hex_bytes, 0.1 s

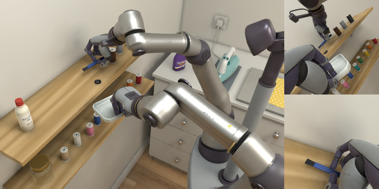R -149 628 892, -17 98 -4, -68 -9 73, 0, tips 17 38 112, 24 61 114, 6 32 79, -11 28 70. L -31 658 670, -20 94 27, 50 34 -79, 0, tips 17 -45 135, 23 -61 137, 6 -59 138, -13 -60 133. Camera 1892, 2 66 75, 100 -3 0

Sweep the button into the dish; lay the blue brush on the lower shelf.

7F67C17F280F7B973EFFF80080080080080080080080080080080080084577C8BD7EF83D8C3FFF800800800800800800800800800800800800
